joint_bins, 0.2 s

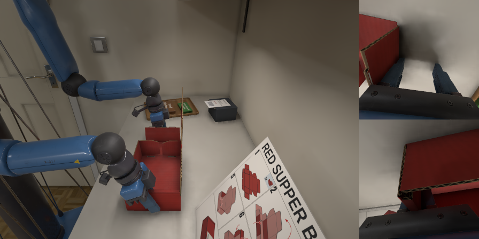R joints -7 4 93 -1 -72 3, 549 -160 24, 41 3 -91, -8 100 0, 14. L joints -3 6 92 -1 -88 8, 513 200 17, 18 1 -98, -9 100 0, 63. Torso joints 803. Base. Camera 657 -509 518, -8 86 -51, 100 10 -1

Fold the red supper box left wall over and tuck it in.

128 128 128 128 128 128 28 127 128 130 128 126 129 175 128 128 128 128
